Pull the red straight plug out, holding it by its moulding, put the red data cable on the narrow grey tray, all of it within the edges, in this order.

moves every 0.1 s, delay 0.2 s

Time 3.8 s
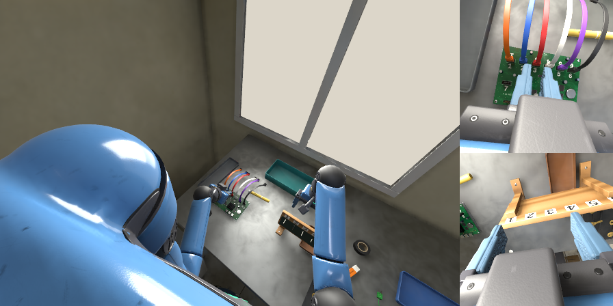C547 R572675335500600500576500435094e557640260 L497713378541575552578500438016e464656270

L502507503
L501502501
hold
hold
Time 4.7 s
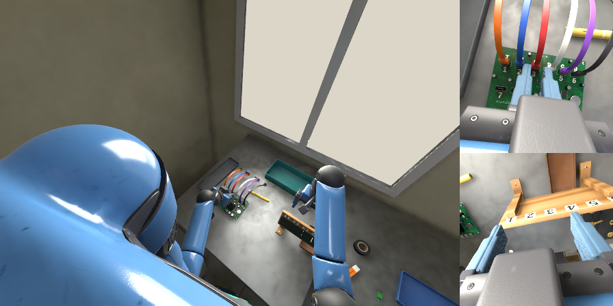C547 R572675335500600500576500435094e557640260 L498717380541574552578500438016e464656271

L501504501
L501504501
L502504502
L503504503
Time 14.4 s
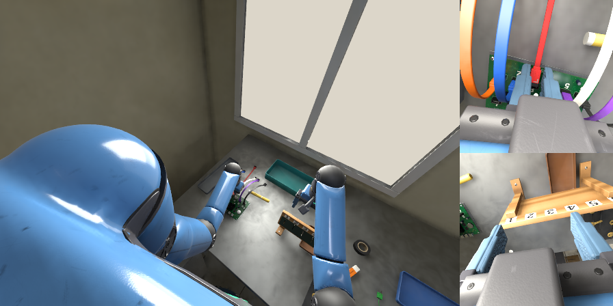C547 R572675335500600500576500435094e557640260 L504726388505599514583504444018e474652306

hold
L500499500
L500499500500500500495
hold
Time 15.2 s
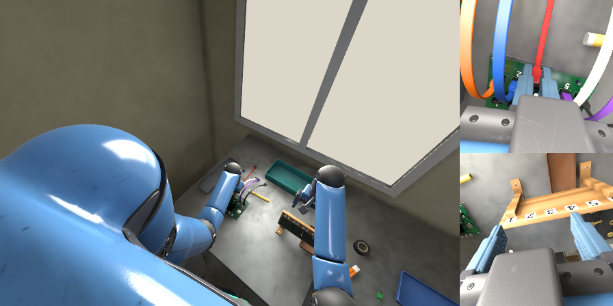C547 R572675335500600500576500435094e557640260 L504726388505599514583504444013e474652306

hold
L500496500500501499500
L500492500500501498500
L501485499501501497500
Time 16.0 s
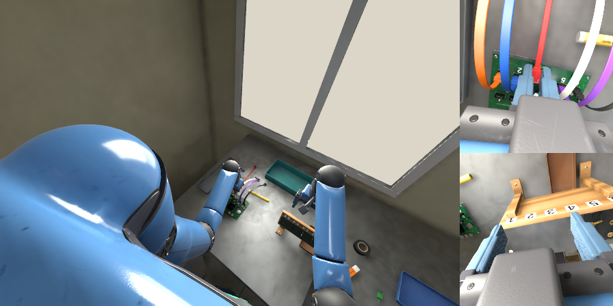C547 R572675335500600500576500435094e557640260 L504718388511598516582501443013e472653302

L500460499512502491500
L499461500513502490500
L499463501513502490500
L498466502513502490500
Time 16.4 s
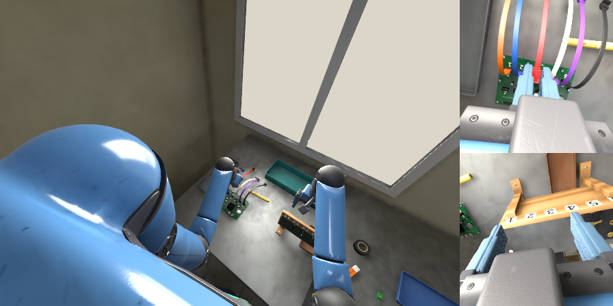C547 R572675335500600500576500435094e557640260 L504701388523592531580500440013e468656291

L496470503512501491500
L492476505511501492500
L489481506510501492500
L486486508508501493500
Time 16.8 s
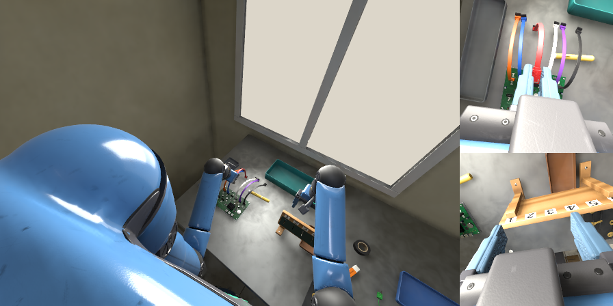C547 R572675335500600500576500435094e557640260 L503686389536581547579500439013e466656284

L483490511506501495500
L481495512504501497500
L478498513503501499500
L476501515
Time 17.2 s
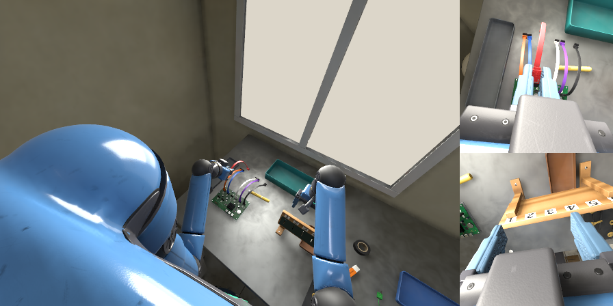C547 R572675335500600500576500435094e557640260 L496681393544571554578500437013e465657283

L476503515500501500500
L476504515
L476506514
L478507513500501500500
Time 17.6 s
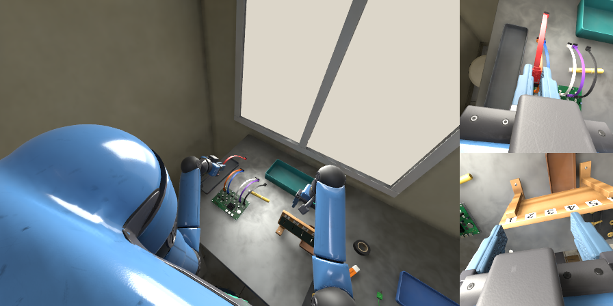C547 R572675335500600500576500435094e557640260 L485681399546570555577500436013e464656289

L481508512
L484508510
L487507507
L491504505
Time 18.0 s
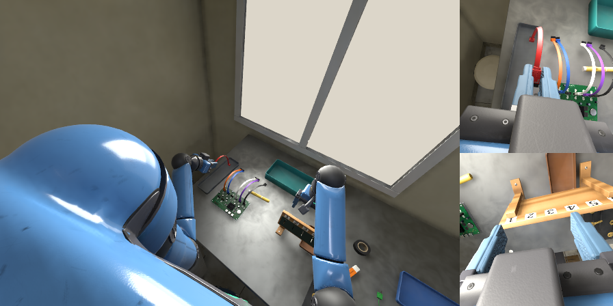C547 R572675335500600500576500435094e557640260 L476685405547570554576500435013e462655295

L495502503
hold
hold
hold
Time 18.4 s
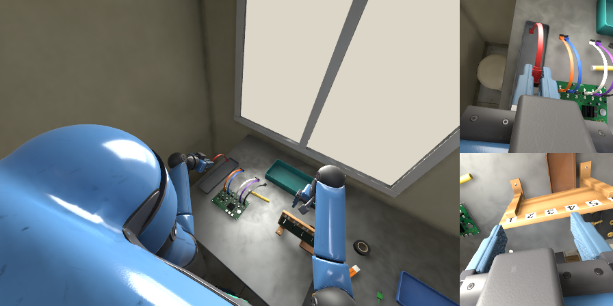C547 R572675335500600500576500435094e557640260 L473687407546570554576500435013e461655297

hold
hold
hold
hold
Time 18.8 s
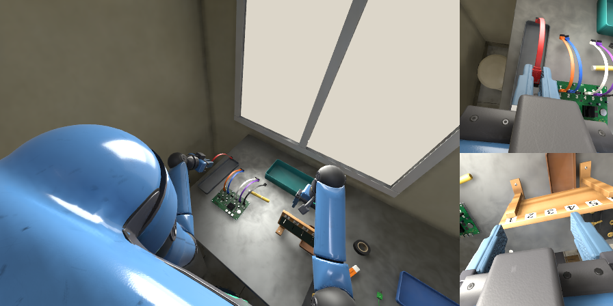C547 R572675335500600500576500435094e557640260 L473687407546570554576500435013e461655297

hold
hold
hold
hold
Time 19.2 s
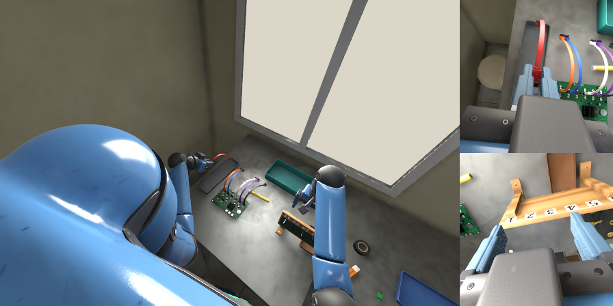C547 R572675335500600500576500435094e557640260 L473687407546570554576500435013e461655297

hold
hold
hold
hold
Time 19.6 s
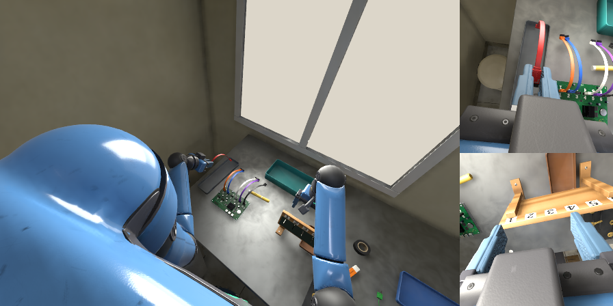C547 R572675335500600500576500435094e557640260 L473687407546570554576500435013e461655297

hold
hold
hold
hold
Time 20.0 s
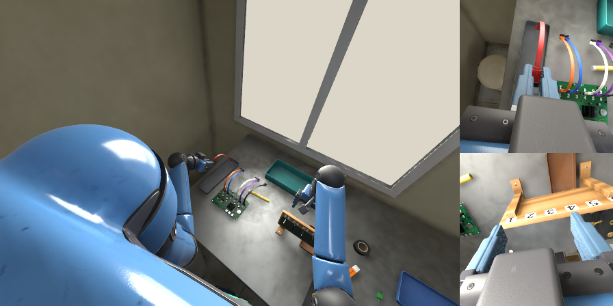C547 R572675335500600500576500435094e557640260 L473687407546570554576500435013e461655297

hold
hold
hold
L499508499499501501500
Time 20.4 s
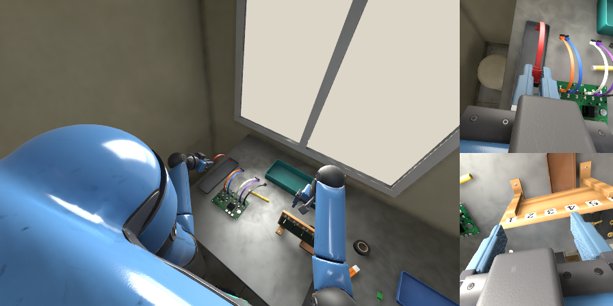C547 R572675335500600500576500435094e557640260 L473687407546570554576500435013e461655297

L498517498
L496525496498500502500
L494532493496500503500
L492536490495500504500
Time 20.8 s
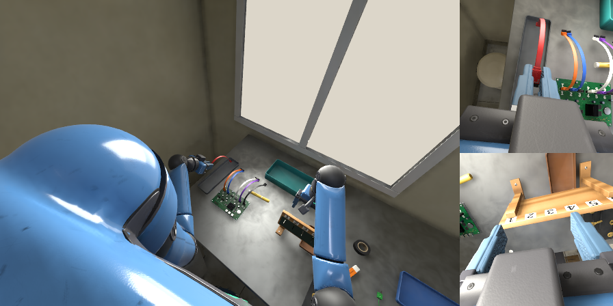C547 R572675335500600500576500435094e557640260 L472694406546572552575500434013e461655297

L491538489494500505500
L491538490493500506500
L492537491493500507500
L494534493493500507500
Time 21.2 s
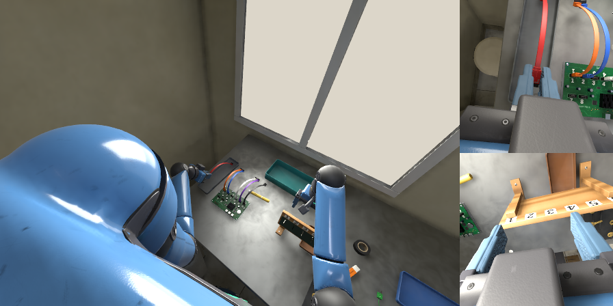C547 R572675335500600500576500435094e557640260 L468710402540579545575499434013e461654297

L496530495493499506500
L497523496495499505500
L498516498496500504500
L499509499
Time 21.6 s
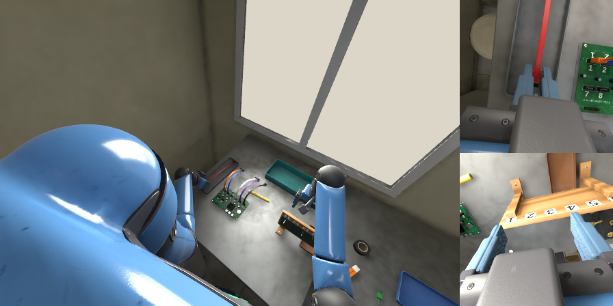C547 R572675335500600500576500435094e557640260 L466724399533587538576500435013e461654300

L500504499
L500502499
hold
hold
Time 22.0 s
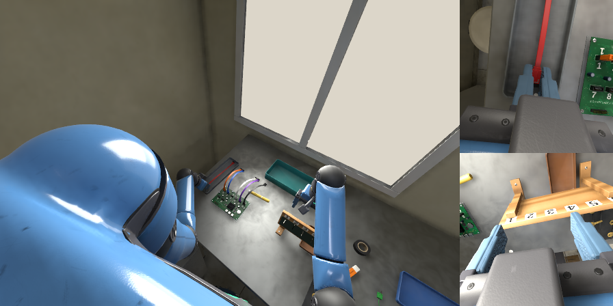C547 R572675335500600500576500435094e557640260 L466727399531588536576500435013e461653302

hold
L500499500500500500517
hold
hold
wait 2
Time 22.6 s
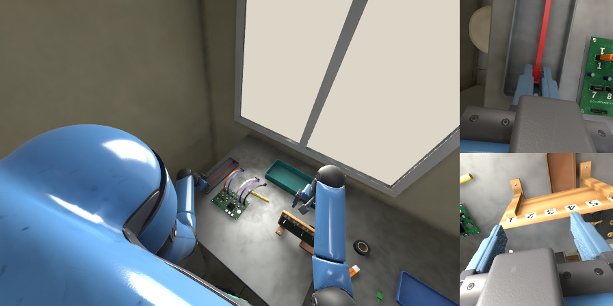C547 R572675335500600500576500435094e557640260 L466727399531588536576500435023e461653302

hold
L499496499
L498490498
L497481496
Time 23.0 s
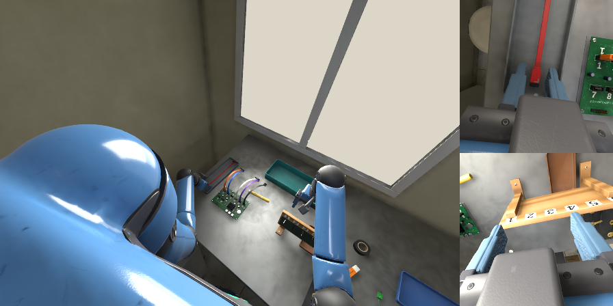C547 R572675335500600500576500435094e557640260 L466726399531588536576500435030e461653302

L495472494
L494466493
L494464493
L495467493
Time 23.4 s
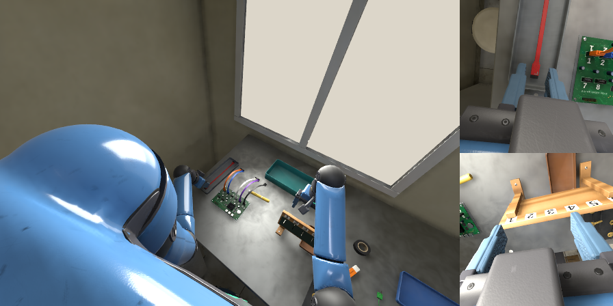C547 R572675335500600500576500435094e557640260 L464715397531588536576500435030e461654297

L496474495
L497484497
hold
L500499500
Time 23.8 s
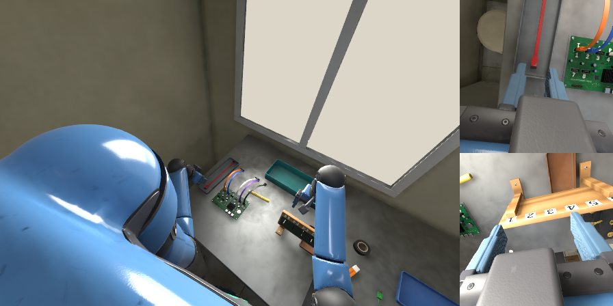C547 R572675335500600500576500435094e557640260 L462703394531588536576500435030e461655295

hold
hold
hold
hold
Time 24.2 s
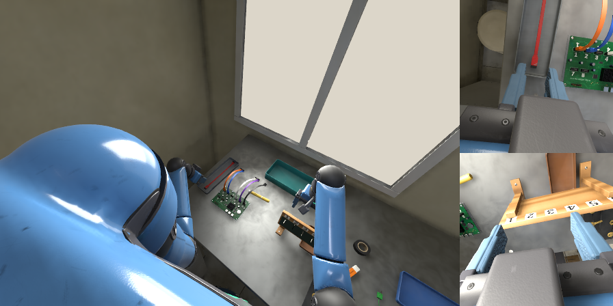C547 R572675335500600500576500435094e557640260 L462703394531588536576500435030e461655295

hold
hold
hold
hold
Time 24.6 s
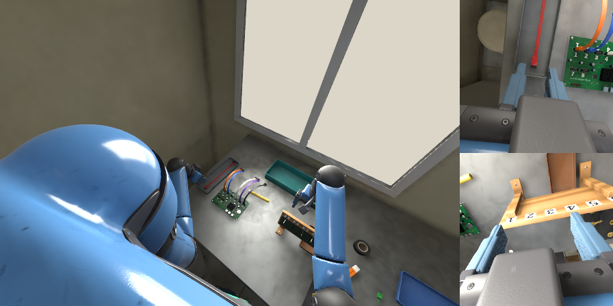C547 R572675335500600500576500435094e557640260 L462703394531588536576500435030e461655295

done
